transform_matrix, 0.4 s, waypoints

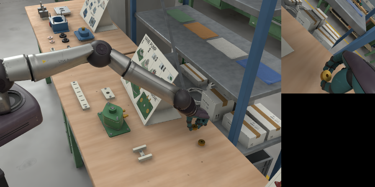R 661 -412 49, 0 0 -100, 97 -25 0, 22, tips 15 27 124, 24 64 125, 6 64 125, -10 40 60, -21 40 54. Base. Camera -226 -866 927, 61 53 -59, 66 -75 1
matrix: 0.251 0.968 0.002 0.661 0.968 -0.251 -0.003 -0.412 -0.002 0.002 -1.000 0.049; gripper: 0.022; thumb: 0.015 0.027 0.124; index: 0.024 0.064 0.125; middle: 0.006 0.064 0.125; ring: -0.010 0.040 0.060; little: -0.021 0.040 0.054
base: 0.000 0.000 0.000

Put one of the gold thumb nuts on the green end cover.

matrix: 0.250 0.968 -0.001 0.582 0.968 -0.250 0.000 -0.358 -0.001 -0.001 -1.000 0.092; gripper: 0.008; thumb: 0.016 0.039 0.121; index: 0.023 0.057 0.123; middle: 0.006 0.057 0.123; ring: -0.010 0.041 0.057; little: -0.021 0.040 0.053
